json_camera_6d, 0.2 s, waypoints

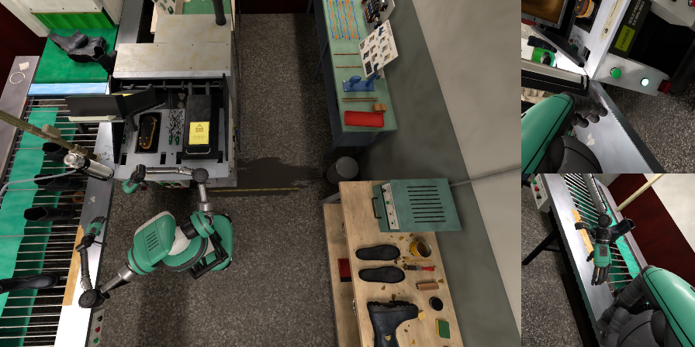R -803 113 1302, -29 26 92, -69 60 -39, 0, tips 21 44 80, 18 47 124, 6 44 74, -10 40 66, -22 39 59. L -1161 387 1488, -42 13 90, -20 95 -23, 96, tips 16 12 123, 21 -106 124, 4 -106 126, -13 -107 121, -28 -103 103. Base. Camera 2448, 1 -27 -96
{"right": {"position": [-0.803, 0.113, 1.302], "rotation": [0.657, 0.754, -0.005, -0.694, 0.602, -0.394], "gripper": 0.000, "thumb": [0.021, 0.044, 0.080], "index": [0.018, 0.047, 0.124], "middle": [0.006, 0.044, 0.074], "ring": [-0.010, 0.040, 0.066], "little": [-0.022, 0.039, 0.059]}, "left": {"position": [-1.161, 0.387, 1.488], "rotation": [0.884, 0.277, 0.377, -0.201, 0.952, -0.230], "gripper": 0.096, "thumb": [0.016, 0.012, 0.123], "index": [0.021, -0.106, 0.124], "middle": [0.004, -0.106, 0.126], "ring": [-0.013, -0.107, 0.121], "little": [-0.028, -0.103, 0.103]}, "base": [0.000, 0.000, 0.000]}

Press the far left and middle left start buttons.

{"right": {"position": [-0.807, 0.119, 1.355], "rotation": [0.588, 0.806, 0.073, -0.739, 0.571, -0.358], "gripper": 0.000, "thumb": [0.022, 0.044, 0.080], "index": [0.018, 0.048, 0.125], "middle": [0.006, 0.044, 0.074], "ring": [-0.010, 0.040, 0.066], "little": [-0.022, 0.039, 0.060]}, "left": {"position": [-1.159, 0.358, 1.534], "rotation": [0.885, 0.263, 0.385, -0.188, 0.957, -0.222], "gripper": 0.096, "thumb": [0.016, 0.013, 0.123], "index": [0.021, -0.106, 0.124], "middle": [0.005, -0.106, 0.125], "ring": [-0.013, -0.107, 0.121], "little": [-0.028, -0.105, 0.102]}, "base": [0.000, 0.000, 0.000]}
